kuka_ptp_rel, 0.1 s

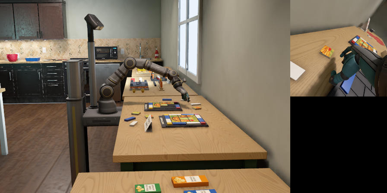R joints -7 35 -14 78 -33 46 98, 623 -108 47, 28 7 -96, 23 -97 0, 34, tips 13 8 92, 13 71 92, 5 36 62. Torso joints 453. Base. Camera 259 -2117 476, 4 98 -19, 100 -4 -1

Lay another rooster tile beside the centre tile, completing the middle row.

PTP_REL {A1 2.37, A2 3.22, A3 1.22, A4 -4.22, A5 1.36, A6 -1.40, A7 -2.74}
GRIP(34.2)
